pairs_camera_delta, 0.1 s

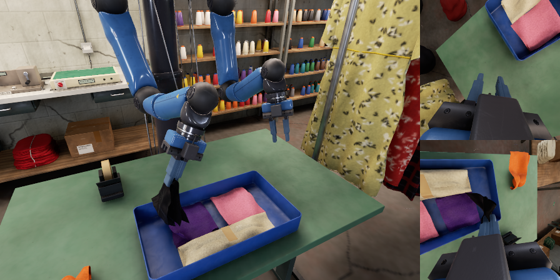R -99 103 588, -37 92 14, -80 -24 -55, 3. L 241 -8 785, 16 97 16, -91 9 40, 30. Base. Camera 548, -1 -87 -49

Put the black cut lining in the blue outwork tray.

R: position x=-4 y=+9 z=+3 rotation rx=-1.0 ry=-1.4 rz=+3.1 grip=+1 | L: position x=+0 y=+0 z=+0 | base forward=+0 left=+0 turn_left=+0.0
